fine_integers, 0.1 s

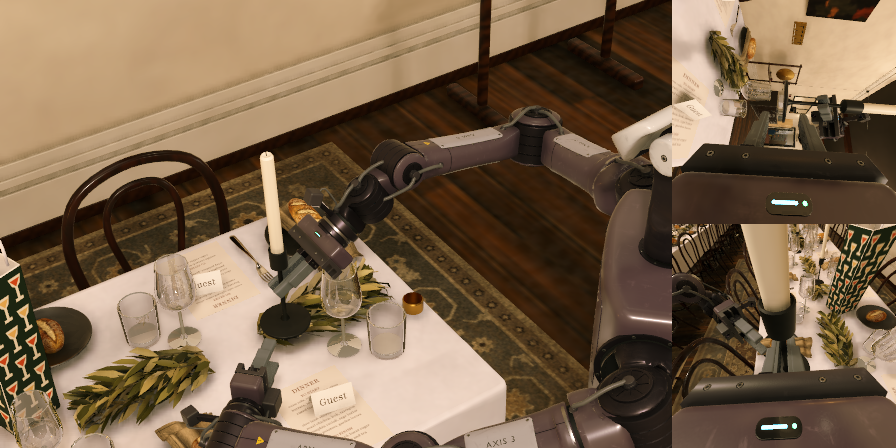R 653 -73 327, 61 61 -50, 71 -70 0, 8. L 651 11 246, -2 -100 0, 0 0 100, 42. Camera 167 1228 1540, 22 -75 -62, -97 -24 -5
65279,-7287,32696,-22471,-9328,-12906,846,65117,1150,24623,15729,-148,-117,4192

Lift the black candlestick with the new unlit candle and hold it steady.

65194,-7115,32729,-22457,-9326,-12925,32,64842,1173,24717,15728,-150,-115,4193
